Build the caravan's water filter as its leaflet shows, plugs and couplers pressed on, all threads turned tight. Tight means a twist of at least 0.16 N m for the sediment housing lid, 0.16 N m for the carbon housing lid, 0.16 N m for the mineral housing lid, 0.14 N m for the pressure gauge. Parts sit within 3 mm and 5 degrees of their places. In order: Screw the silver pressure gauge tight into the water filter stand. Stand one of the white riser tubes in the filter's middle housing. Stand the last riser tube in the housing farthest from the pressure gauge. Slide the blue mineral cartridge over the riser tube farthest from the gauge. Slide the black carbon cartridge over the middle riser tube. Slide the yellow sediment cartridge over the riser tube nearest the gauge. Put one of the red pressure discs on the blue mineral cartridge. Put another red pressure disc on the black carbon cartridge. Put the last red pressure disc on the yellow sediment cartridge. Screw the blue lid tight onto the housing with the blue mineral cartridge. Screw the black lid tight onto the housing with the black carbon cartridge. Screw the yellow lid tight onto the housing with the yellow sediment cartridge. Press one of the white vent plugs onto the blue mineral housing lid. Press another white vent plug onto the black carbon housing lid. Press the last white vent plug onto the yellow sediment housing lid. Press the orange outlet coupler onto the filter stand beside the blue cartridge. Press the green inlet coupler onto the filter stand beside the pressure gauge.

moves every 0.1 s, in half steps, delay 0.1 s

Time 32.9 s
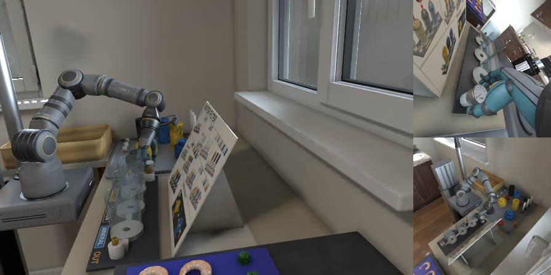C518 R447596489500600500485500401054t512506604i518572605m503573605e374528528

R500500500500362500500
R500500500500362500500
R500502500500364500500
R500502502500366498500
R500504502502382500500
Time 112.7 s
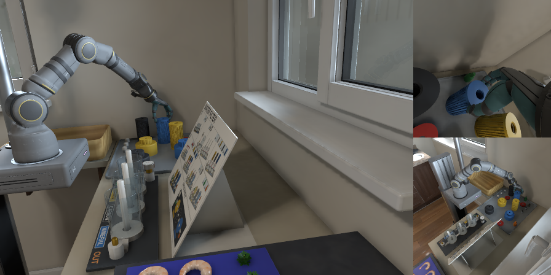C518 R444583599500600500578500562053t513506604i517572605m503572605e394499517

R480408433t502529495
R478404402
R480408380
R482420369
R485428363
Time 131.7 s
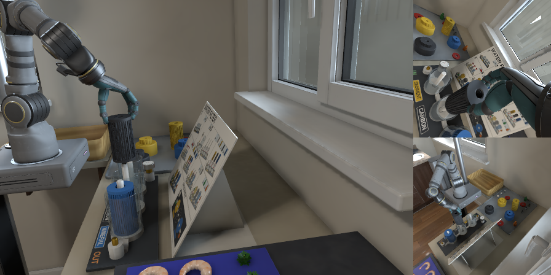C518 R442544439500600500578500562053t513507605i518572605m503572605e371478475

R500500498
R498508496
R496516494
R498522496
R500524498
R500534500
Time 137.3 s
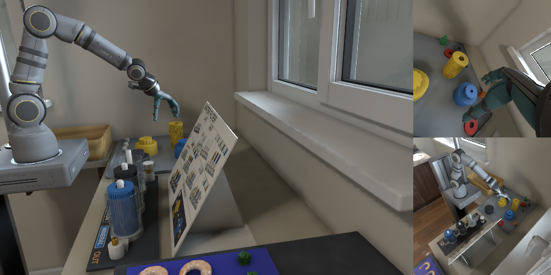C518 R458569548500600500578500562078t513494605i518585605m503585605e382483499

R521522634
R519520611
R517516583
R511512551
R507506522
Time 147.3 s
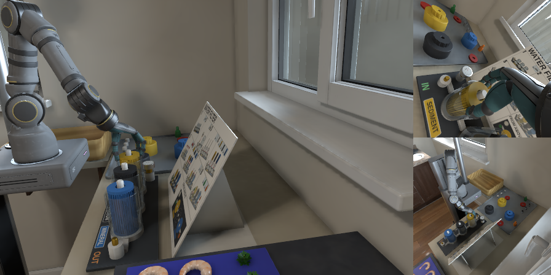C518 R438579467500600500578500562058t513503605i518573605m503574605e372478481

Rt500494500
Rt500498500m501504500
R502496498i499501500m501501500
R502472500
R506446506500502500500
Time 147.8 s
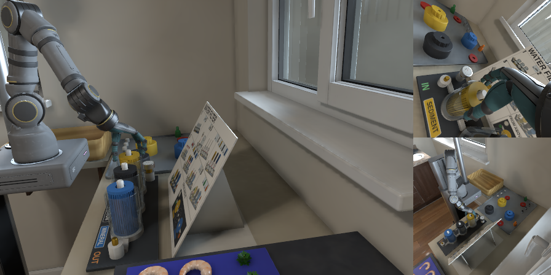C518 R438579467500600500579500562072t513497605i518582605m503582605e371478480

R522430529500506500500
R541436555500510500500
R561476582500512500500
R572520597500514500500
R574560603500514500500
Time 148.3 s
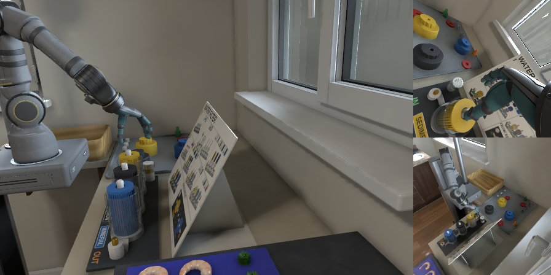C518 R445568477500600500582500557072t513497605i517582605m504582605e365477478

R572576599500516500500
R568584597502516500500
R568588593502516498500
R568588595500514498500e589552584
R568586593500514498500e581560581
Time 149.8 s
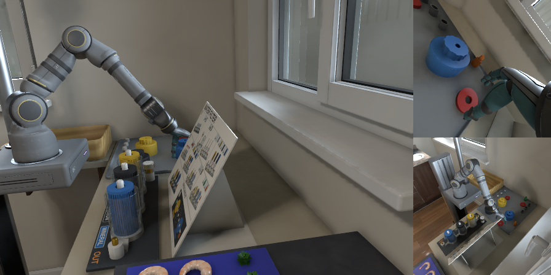C518 R475599519500600500592500540072t513497605i517582605m504582605e398496509

R500500498
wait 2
R500514496t500501500i500499500m500499500
R500528494t500505501i500497501m500498500
R500540494t500501500i500499500m500499500
R502542498t500507501i500496501m500498500
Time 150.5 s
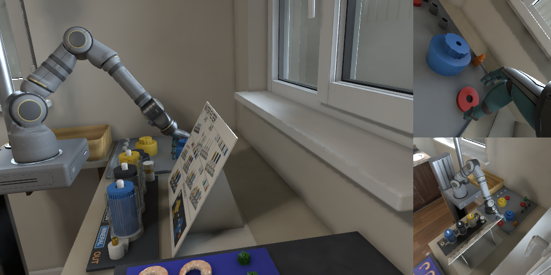C518 R475602519500600500592500540068t513499605i517580606m504580605e400499510

R500540498t500514501i500491501m500496500
R500534498t500498499i500501499m500501500
R500522498m500502500
Ri500506499
R500502500
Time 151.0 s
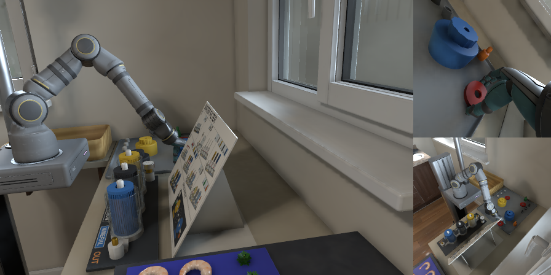C518 R475610519500600500592500540066t513500605i517579605m504580605e402503513

hold
hold
Rt500507500i500494500m500494500
Rt500512500i500489500m500489500
Rt500513500i500489500m500488500
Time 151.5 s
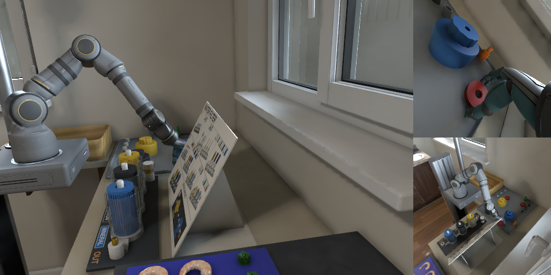C518 R475610519501600500592500540058t513504604i517575605m503576605e402503513

Rt500502500i501500500m500499500
Rt501508500i500497500m500499500
Rt501516499i500491500m500497500
Rt501521497i499487499m500494499
hold
R498484498t501521497i499484498m500491499
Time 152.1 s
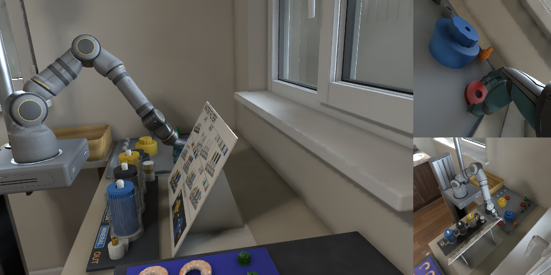C518 R475610519500600500592500540050t513509604i518572605m503572605e402503513

R494456498
R485420487
R474390472
R463378452
R456378431
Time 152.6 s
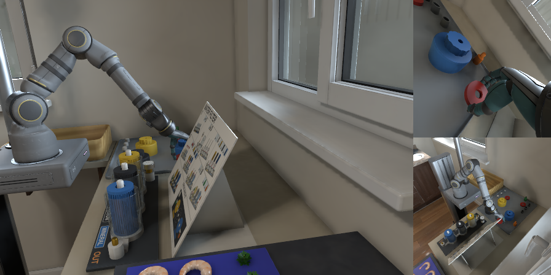C518 R472596516500600500592500540050t512509604i517571605m503571605e393490504

R452390411
R451402397
R449416385
R450428377
R448438370
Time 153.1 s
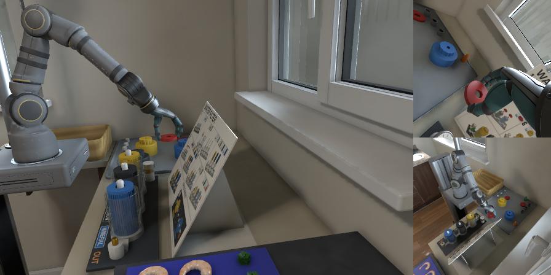C518 R461573496501600500592499540050t512509604i517571605m503571605e374479487

R450446367
R453454363
R455460359
R457466357
R457474355
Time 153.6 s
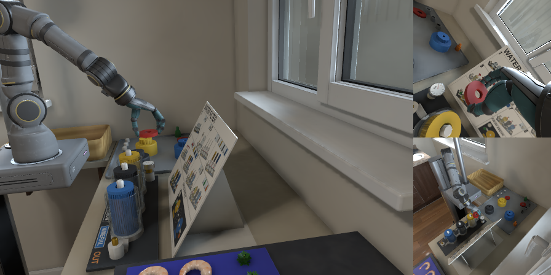C518 R451562467501600500592499540050t512509604i517571605m503571605e363477476

R461482353
R467488354e596514532
R473496352
R479506352
R491522359
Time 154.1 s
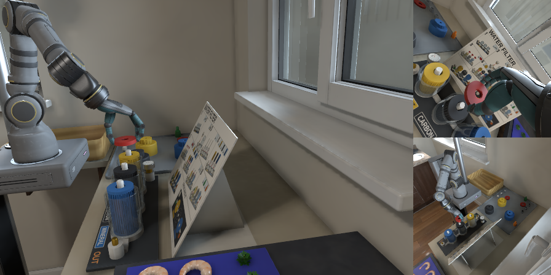C518 R443558434500600500592500540050t512509604i517571605m503571605e383481480

R504538376
R516548405
R524546439
R522536469
R515518489
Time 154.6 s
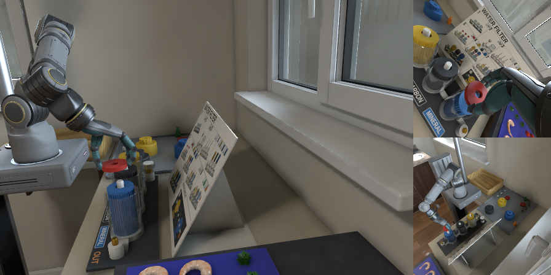C518 R445567412500600501592500540050t512509604i517571605m503571605e400493468

hold
hold
R500500500
hold
R500506500
R500518502
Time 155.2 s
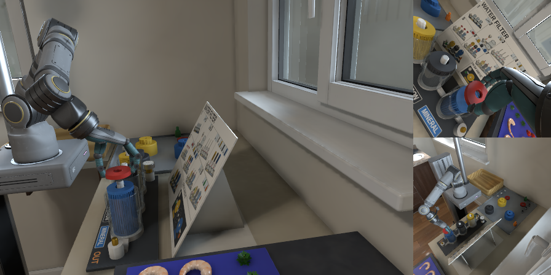C518 R446569411500600500592500540050t512509604i517571605m503571605e401494467

R500526502
R500526502
R500524500
R500526500e514512499
R502522500
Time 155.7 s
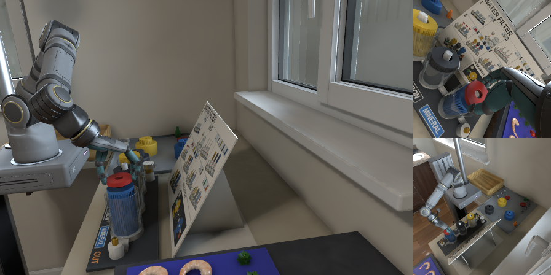C518 R446574411500600500592500539050t512509604i517571605m503571605e402496466

R502514502
hold
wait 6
R502500502
hold
hold
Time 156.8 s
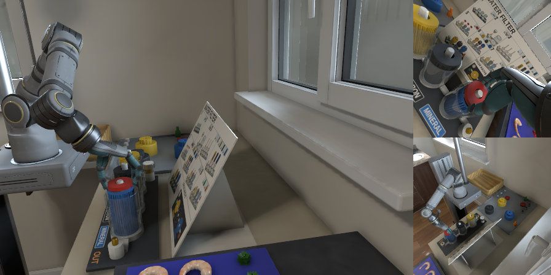C518 R446576412500600500592500540050t512509604i517571605m503571605e403496467

R500500500
hold
Rt500511499i500493500m501497500
Rt500499500i500499500m500499500
Ri500501500m500501500
Rt500499500i500502500m500502500
Rt500499500i500502500m500503500
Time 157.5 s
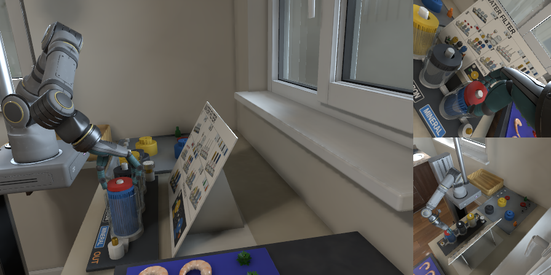C518 R446576412500600500592500540055t512506604i518573605m503573605e403496467

Rt500498500i500503500m500503500
Rt500492500i500508500m500508500
Ri500507500m500506500
Ri500504500
hold
R500484502
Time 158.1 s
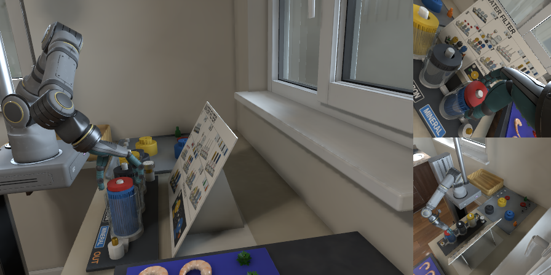C518 R446576412500600500592500540070t512498604i518581605m503580605e403496467

R499456508
R496430530
R494414566
R489418602t501500500
R486430625e377426570
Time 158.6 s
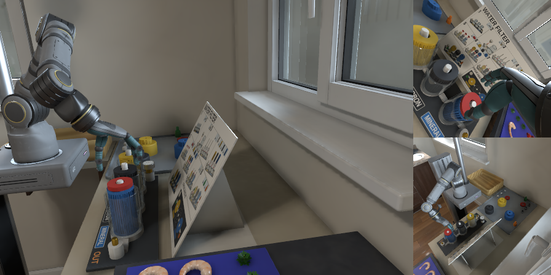C518 R445562421500600500592500539070t512498604i518581605m503580605e393487475

R482450629
R482468623502500502500
R485480615e317478440
R488484619
R488480629
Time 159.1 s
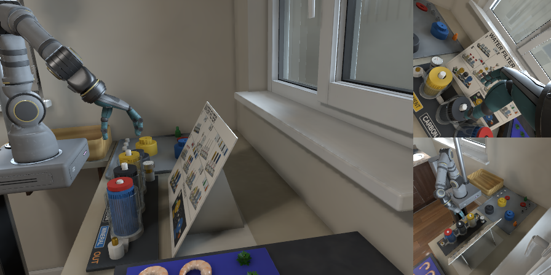C518 R441555448499600500592500539070t513498604i518581605m503580605e357478473

R485482643
R483486647
R483494647
R483498647
R482504649
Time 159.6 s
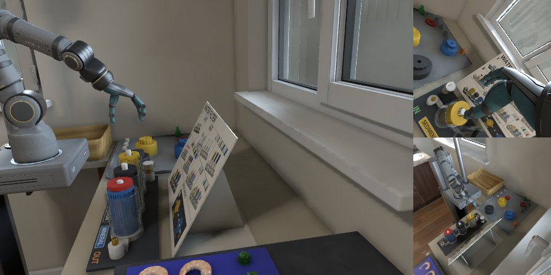C518 R437552480500600499592500539070t513498604i518581605m503580605e341480472

R483506647
R483512647
R483514647
R483518647
R483522647
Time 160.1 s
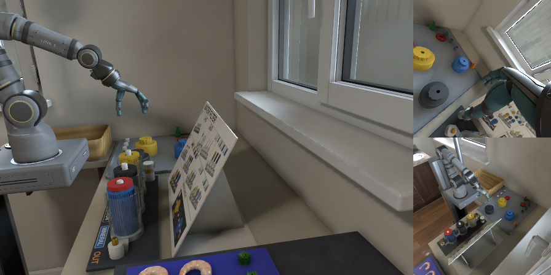C518 R433555512500600499592500539070t513498604i518581605m503580605e340480478

R484526647
R484530647
R485534643
R483540635
R486540621502500502500
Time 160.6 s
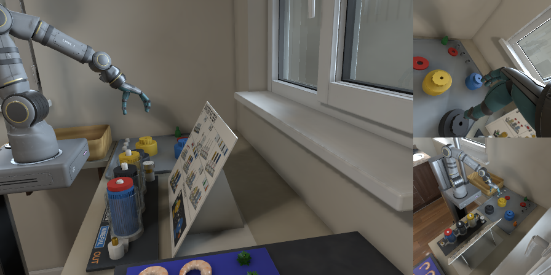C518 R429562543500600499592500539070t513498604i518581605m503580605e351478489

R487536605e633500495
R492530594504500500500e654510480
R494534594e659528494
R493550606504500498500e650550534
R491570614e634568569
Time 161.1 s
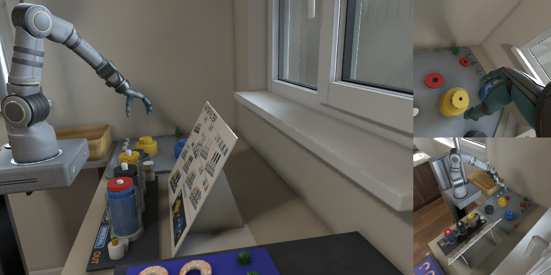C518 R426570566499600499592501539070t513498604i518581605m503580605e382481490

R489590614e610580591
R490602600e582584597
R491606576e558582590
R495600550
R498582526
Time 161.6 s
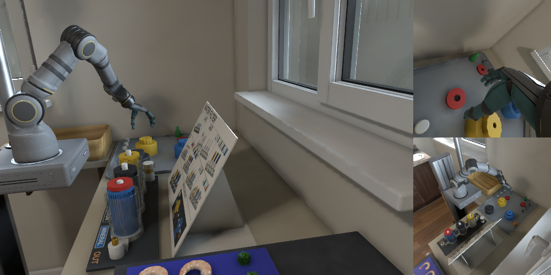C518 R424592586499600500592501539070t513498604i518581605m503580605e401499509

R501558510
R502528502
hold
hold
hold
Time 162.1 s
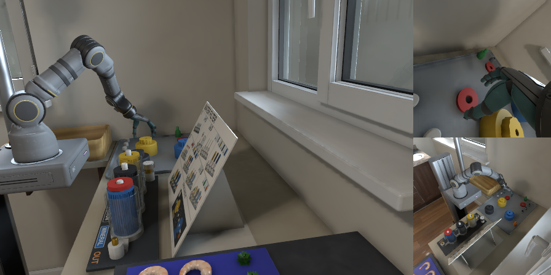C518 R424599588500600500592500539070t513498604i518581605m503580605e402504513

hold
hold
R502498496
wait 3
R500512496
R500526496
R500540496
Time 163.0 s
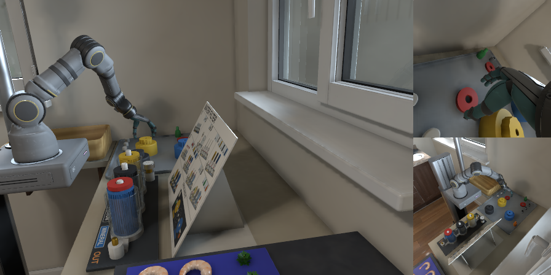C518 R424600588500600500592500539070t513498604i518581605m503580605e403504513

R502542498
R502540498
R502532498
R500520498
hold
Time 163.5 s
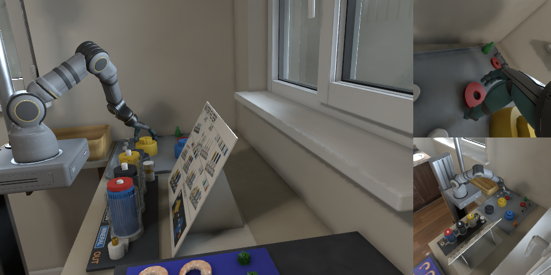C518 R424609587500600500592500539070t513498604i518581605m503580605e404509516

R500502498
hold
Rm501500500
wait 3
R500500500m500501500
hold
hold
R500500498500500500500
hold
Rm500500501
Rt500506500i500495500m500494500
Rt500511500i500489500m500488500
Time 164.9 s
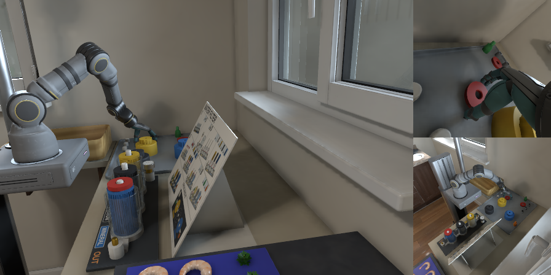C518 R424610587500600500592500539070t513498604i518581605m504581605e404509517

Rt500512500i500488500m500488500
Rt500503500i500498500m500496500
Rt500506500i500498500
Rt500514499i500493500m500498500
Rt501521497i500487499m500495499
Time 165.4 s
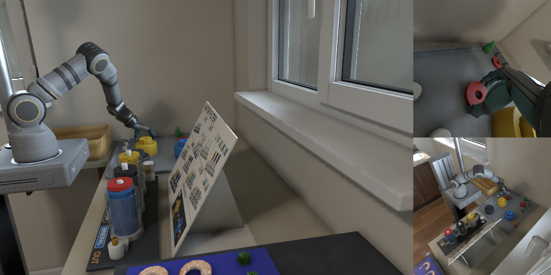C518 R424610587500600500592500539052t513508605i518573605m504572605e404509517

Rt501519498m500494499
R502484498t501521497i499484498m500491499
R502454496
R503416488
R504382476e474428442
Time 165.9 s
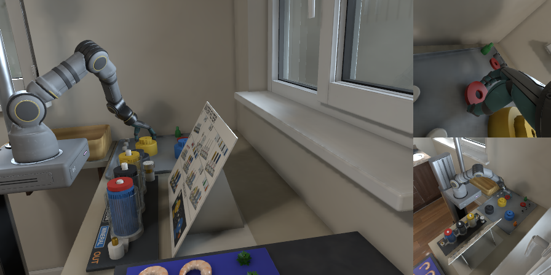C518 R424605587500600500592500539050t513508605i517571605m503571605e404508516

R505368456e463416423
R508366436e448412410
R511376417e428412403
R512386401
R513406399
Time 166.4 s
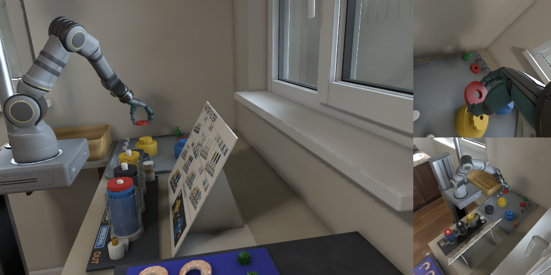C518 R426575573500600501592500539050t513508605i517571605m503571605e390486495

R510432408
R509452420
R509464426498500502500
R511466419
R514464407
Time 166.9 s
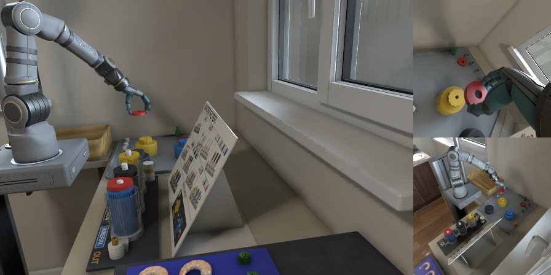C518 R428564554499600499592501539050t513508605i517571605m503571605e361477490

R517456395
R518454377
R517460363500500500500
R517468353500500500500
R518476351
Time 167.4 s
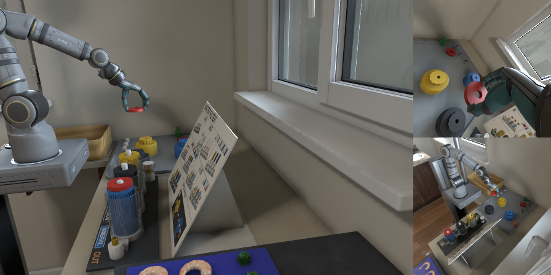C518 R431555528500600500592500539050t513508605i517571605m503571605e343479483

R520484349
R522488347
R520496347
R520500347
R520504345e515496489
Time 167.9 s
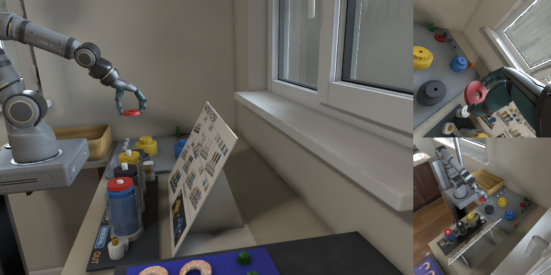C518 R435553495500600501592499540050t513508605i517571605m503571605e339481475

R522510345e531492492
R520516345e547488493
R520522347
R520530347
R519538353498500502500
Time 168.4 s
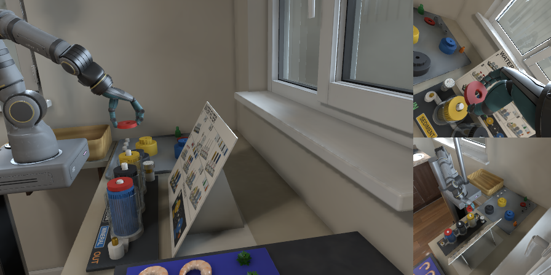C518 R439556463500600501592499540050t513508605i517571605m503571605e349478473

R519548367
R515552385
R513550419496500498500
R509546448
R504530476
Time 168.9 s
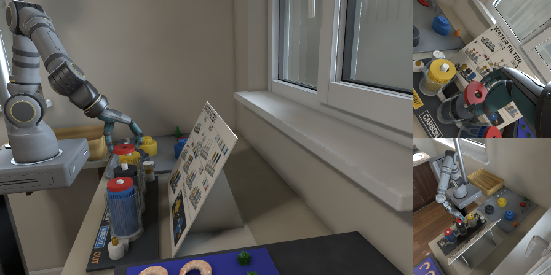C518 R442566440500600501592500540050t513508605i517571605m503571605e379480480

hold
hold
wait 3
R502500502
hold
hold
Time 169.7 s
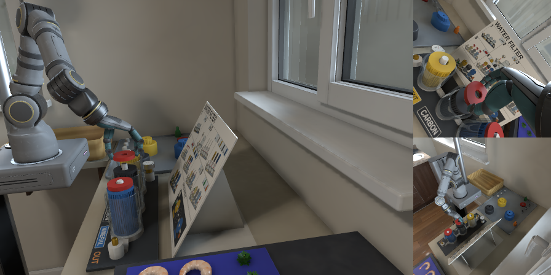C518 R442568439500600500592500540050t513508605i517571605m503571605e382481480

hold
R498512498500500498500
R496524498
R496528498498500498500
R498526498
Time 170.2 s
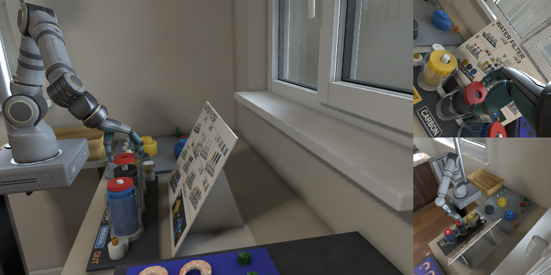C518 R442571439501600500592499540050t513508605i517571605m503571605e383481480

R500524500
R500526500
hold
R500510500
hold
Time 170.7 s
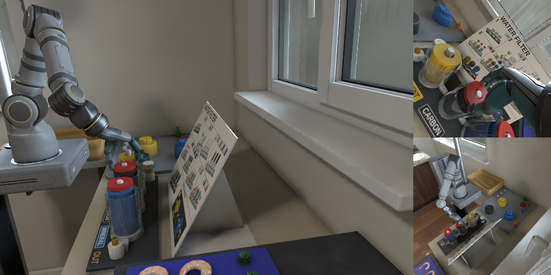C518 R442576439501600499592499540050t513508605i517571605m503571605e386483480

hold
Rt501516498i500489499m500494499
Rt500506500i500496500m500498500
Rt500499500i500501500m500501500
Rt500499500m500502500
Rt500499500i500502500m500502500
Rt500498500i500502500m500503500
Rt500494500i500506500m500505500
Rt500492500i500508500m500507500
Ri500505500
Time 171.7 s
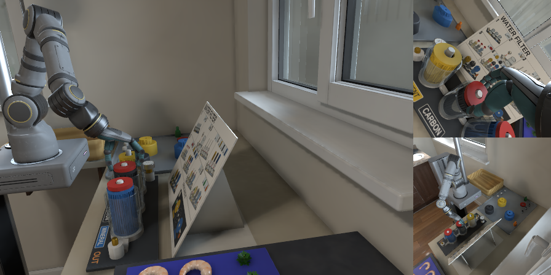C518 R442576439501600499592499540059t512504605i517575605m503575605e386483480

Rt500497500i500502500
R502494500m501501500
R502470504
R503444514500496500500
R509432551500492500500
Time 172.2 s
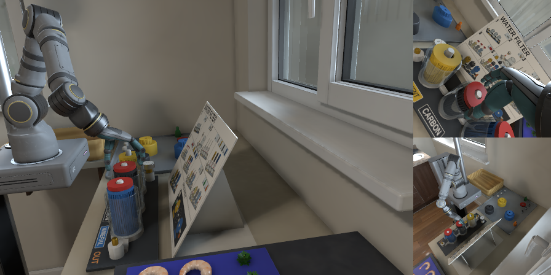C518 R442575439501600499592499540070t512498605i518580605m504580605e385482480

R514436589502488500500
R520460622502484500500
R521486636502482500500
R523508642500482500500
R523520644500482500500
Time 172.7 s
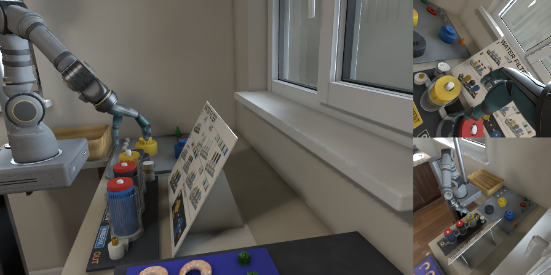C518 R445564461501600500587499549070t512498605i518581605m504580605e363477476

R523526644500480500500
R521532642500480500500
R521536642502480500500
R521538640502480500500
R523538640502478500500
